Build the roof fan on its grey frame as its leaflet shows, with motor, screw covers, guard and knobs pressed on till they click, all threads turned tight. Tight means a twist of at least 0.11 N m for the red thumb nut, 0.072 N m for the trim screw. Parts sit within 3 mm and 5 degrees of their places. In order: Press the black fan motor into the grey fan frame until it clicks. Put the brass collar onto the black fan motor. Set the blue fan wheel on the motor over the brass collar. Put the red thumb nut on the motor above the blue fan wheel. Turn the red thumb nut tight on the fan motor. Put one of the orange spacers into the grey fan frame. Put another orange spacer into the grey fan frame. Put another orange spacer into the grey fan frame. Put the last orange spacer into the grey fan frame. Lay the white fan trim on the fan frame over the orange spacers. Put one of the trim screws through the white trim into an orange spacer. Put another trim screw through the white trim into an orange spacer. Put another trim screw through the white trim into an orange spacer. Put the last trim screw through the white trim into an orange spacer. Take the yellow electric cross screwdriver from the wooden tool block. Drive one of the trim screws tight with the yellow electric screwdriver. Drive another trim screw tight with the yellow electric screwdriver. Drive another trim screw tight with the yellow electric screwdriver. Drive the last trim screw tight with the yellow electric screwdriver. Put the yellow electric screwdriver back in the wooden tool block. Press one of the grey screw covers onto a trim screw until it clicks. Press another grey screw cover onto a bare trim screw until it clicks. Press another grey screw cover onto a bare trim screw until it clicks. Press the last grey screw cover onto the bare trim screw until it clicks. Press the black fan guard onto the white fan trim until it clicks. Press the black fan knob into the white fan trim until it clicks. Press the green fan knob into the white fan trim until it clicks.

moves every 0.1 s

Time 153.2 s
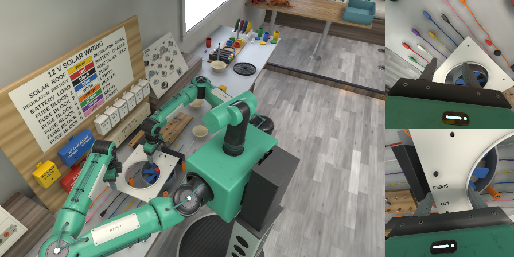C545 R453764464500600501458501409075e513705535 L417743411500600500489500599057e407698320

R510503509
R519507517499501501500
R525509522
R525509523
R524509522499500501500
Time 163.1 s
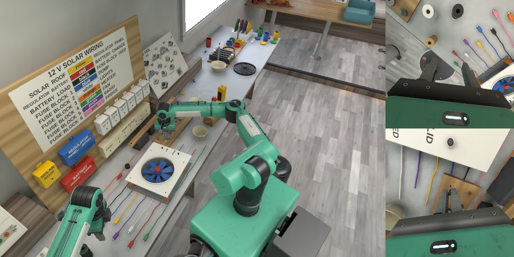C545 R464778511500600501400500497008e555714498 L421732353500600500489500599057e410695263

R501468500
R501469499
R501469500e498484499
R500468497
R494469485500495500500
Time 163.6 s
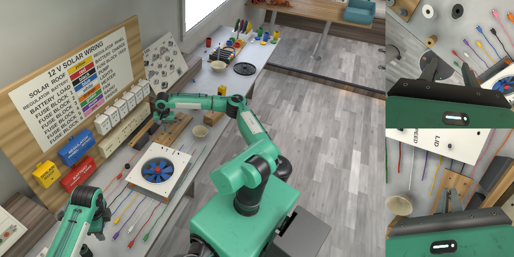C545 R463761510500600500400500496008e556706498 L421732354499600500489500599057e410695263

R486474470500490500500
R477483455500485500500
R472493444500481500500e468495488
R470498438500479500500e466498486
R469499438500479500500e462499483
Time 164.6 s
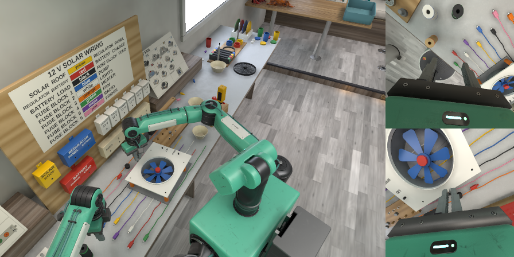C545 R432756452500600500426500433008e523702481 L421732353500600500489500599057e410695263

R473505445500481500500
R482514463500487501500
R493521482499494501500e487512489
R500517496e497506497
Re498501498
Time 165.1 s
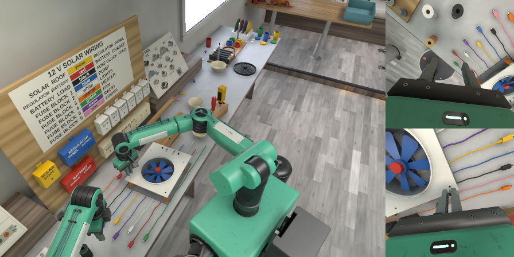C545 R425763439500600500438500422008e512706472 L421732354500600500489500599057e410695263

hold
hold
hold
hold
R502499501
R502499502
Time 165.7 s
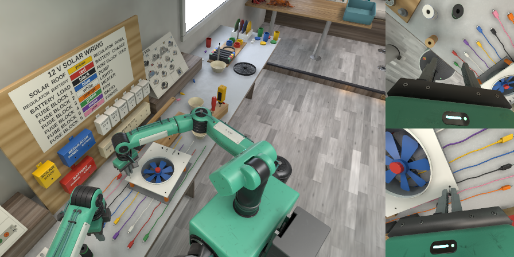C545 R425763439500600500438500422008e512706472 L421732353500600500489500599057e410696263

R502499501
hold
hold
R500509501504499499500
R499517502508499497500
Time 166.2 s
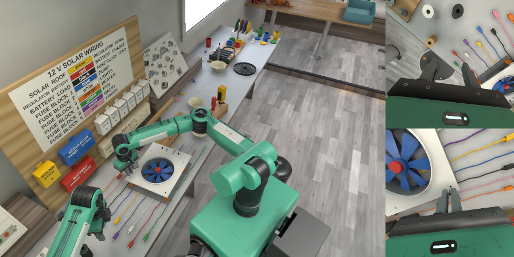C545 R425766440501600503438503421008e512706472 L421732353499600500489500599057e410696263

R499518501
R500512500
R502508501
R502506501
R502504500 L502499500
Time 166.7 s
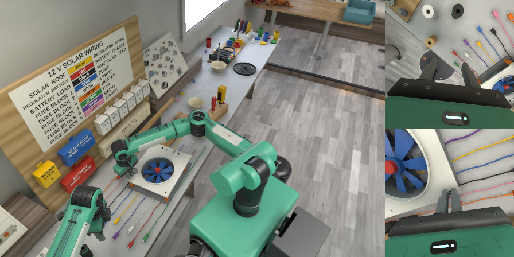C545 R424772440503600507438507422008e510709469 L421732353499600500489500599057e410696263

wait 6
R501498499
hold
hold
hold
R502501500
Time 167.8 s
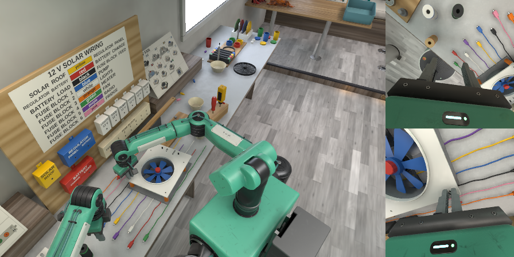C545 R424772440503600507438507422008e509709469 L421732353500600500489500599057e410696263

R502504500
R501506500
R501505500500500500510
R502503500
hold
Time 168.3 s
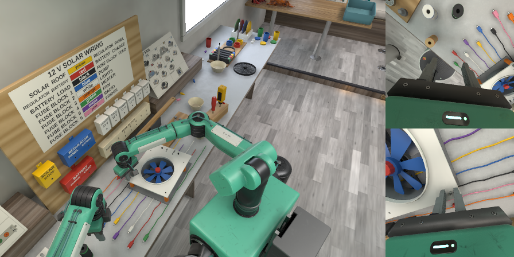C545 R424774440502600507438507422018e509711469 L421732353499600500489500599057e410696263

hold
R502499499
R502485499
R503470502500501500500
R511465518500506500500e510482510
R521474535500511500500e522486521
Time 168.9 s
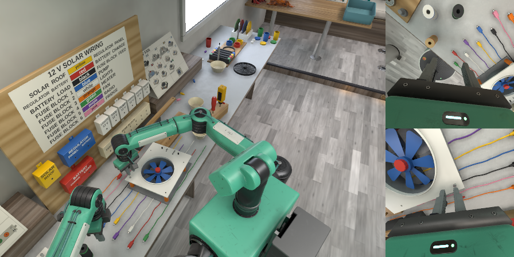C545 R427763444503600507434507425018e511706471 L421732353500600500489500599057e410695263

R528486550499515501500e531494529
R532496557498518501500e536501531
R533499560498519501500e540501530
R533499559499519501500e538501526
R533498559499519501500e537503523
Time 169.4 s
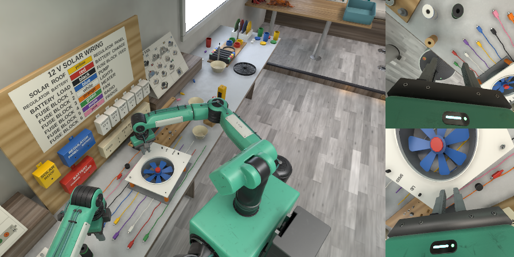C545 R443761474502600504413504450018e531704487 L421732353500600500489500599057e410695263

R533499560499518501500e536502520
R533500561499518501500e534501517
R533499560499519501500
R533499560499519501500
R532502558499518501503
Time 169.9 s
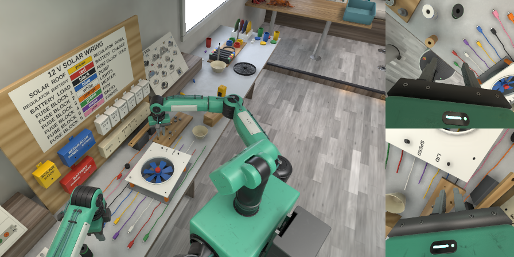C545 R459761502501600501402501478018e551705496 L421732353500600500489500599057e410695263

R528516551500516501500
R522530540500513501500e515514505
R513535523500507501500e507513503
R505530508
R502519500
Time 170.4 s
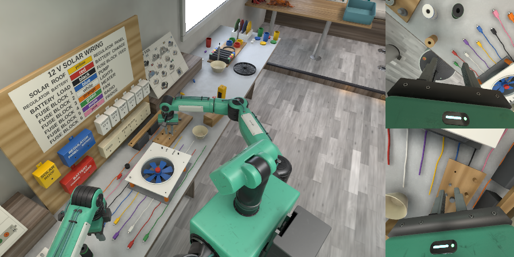C545 R468776519500600500400500497021e559712499 L421732354500600500489500599057e410695263

hold
hold
hold
R500511500
R500522500
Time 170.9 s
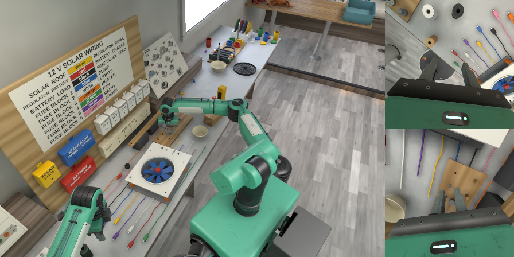C545 R468779519500600500400500496021e558713498 L421732353499600500489500599057e410695263

R500527499
R501522500
R501512499
R501503499
hold
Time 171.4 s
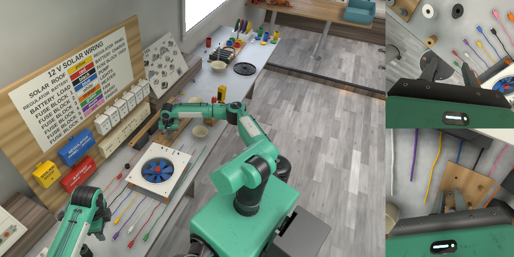C545 R468787519500600500400500496021e557718498 L421732353499600500489500599057e410695263

R501499500500500500479
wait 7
R501500499
hold
hold
hold
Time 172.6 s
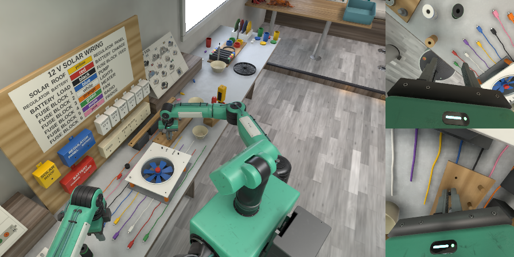C545 R468787519500600500400500496008e557718498 L421732353499600500489500599057e410695263

R501488500
R501476500
R501469500
R501470499e499485500
R501470499e498484500
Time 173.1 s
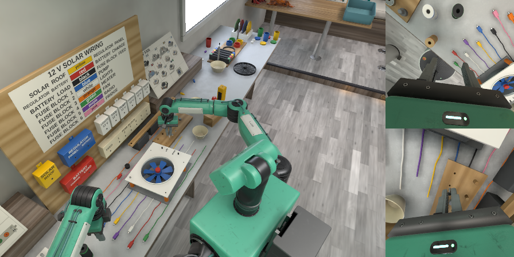C545 R468777519500600500400500496008e558713498 L421732353499600500489500599057e410695263

R501469500
R500469498
R497471493500499500500
R488477477500494500500
R477484460500489500500e478491493
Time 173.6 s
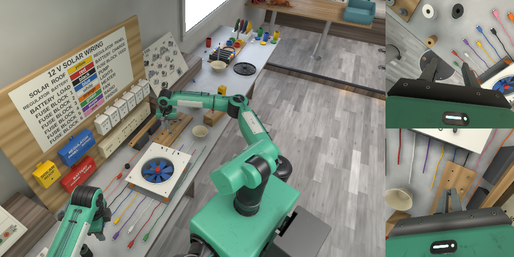C545 R465762515500600500400499493008e557707498 L421732354499600500489500599057e410695263

R470489448500486500500
R467490444500485500500
R468492444500485500500
R471495449500486500500e465496485
R481507465500490500500
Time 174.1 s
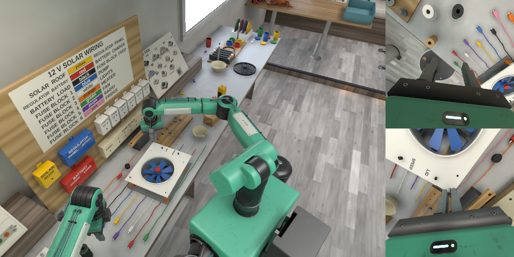C545 R448758488500600500405500468008e541704492 L421732353500600500489500599057e410695263

R491516482499495501500
R498515495499498501500
hold
hold
hold
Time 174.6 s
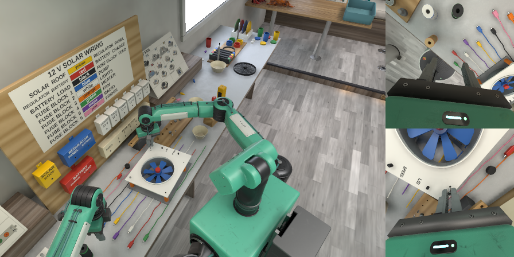C545 R445763484500600500407500463008e538706491 L421732354500600500489500599057e410695263

R500508502501500500500
R499517505502500501500
R500519504
R501513502
R502509501
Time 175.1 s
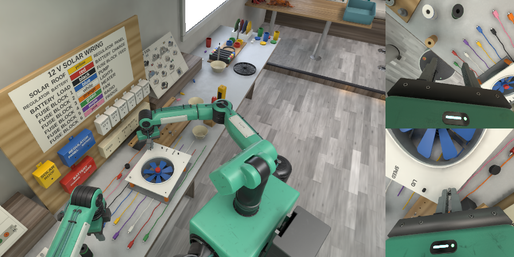C545 R445770485499600502407500463008e538710491 L421732353500600500489500599057e410695263

R501506500
hold
R501501499
hold
hold
R501502500
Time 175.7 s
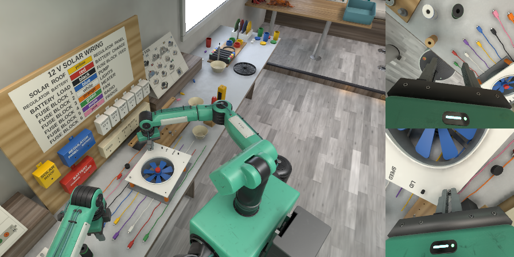C545 R445771485499600502407500463008e538711491 L421732353500600500489500599057e410695263

R501505500
R501506500
R501505499500500500510
hold
R501501499
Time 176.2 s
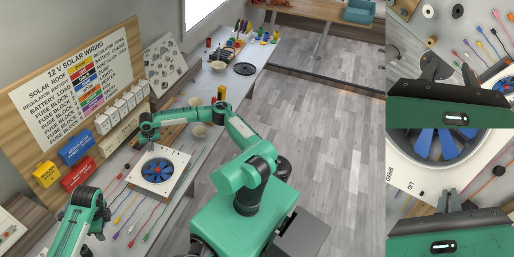C545 R445774485499600502407500463008e538712491 L421732353500600500489500599057e410695263

hold
hold
hold
R501497500
R502484500
